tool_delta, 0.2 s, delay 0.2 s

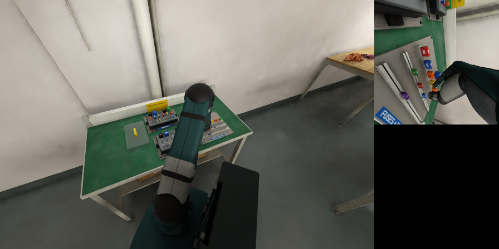R 169 750 714, 61 75 25, -39 0 92, 6, tips 15 32 125, 16 61 126, 6 44 74. Base. Head -68 46. Camera 1618, 0 72 69, 100 0 0

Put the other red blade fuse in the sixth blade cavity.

R516503520499498499500t500500500i500500500m500500500 B500500500 E501500
